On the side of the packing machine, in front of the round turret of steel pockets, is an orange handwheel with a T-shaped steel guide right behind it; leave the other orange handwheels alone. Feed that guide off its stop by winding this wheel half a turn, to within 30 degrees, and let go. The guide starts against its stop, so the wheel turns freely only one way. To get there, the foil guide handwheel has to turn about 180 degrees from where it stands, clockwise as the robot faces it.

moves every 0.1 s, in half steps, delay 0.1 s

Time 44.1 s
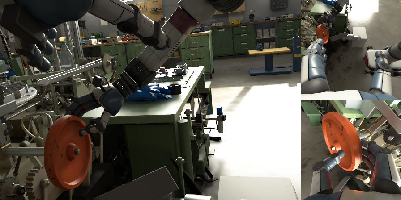C514 R441562451420549465443454568040t500474642i523532647m500532647r477532647e548483454 L483503340522554581596504472126t500576645i523426647m500426647r477426647e527432253

R497514511480506508500t500503500i500498500m500498500r500498500
R498510507486506509500t500499500i500501500m500501500r500501500
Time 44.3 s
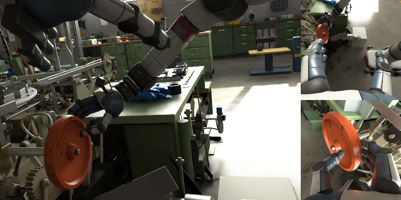C514 R442563452419544461443459571041t500473642i523532647m500532647r477532647e549489454 L483503340522554581596504471126t500576645i523426647m500426647r477426647e527432253

Rt500498500i500503500m500503500r500503500
R497506503t500498500i500504500m500503500r500503500
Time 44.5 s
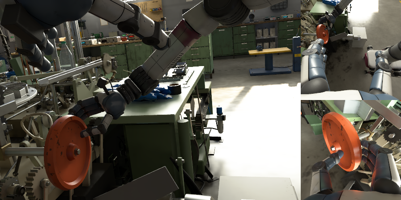C514 R442564452418541460445461573044t500472643i523533648m500534647r477534647e549492454 L483503340522554581596504471126t500576645i523426647m500426647r477426647e527432253

Rt500493501i500506500m500506500r500506500
Rt500485502i500510499m500510499r500510499
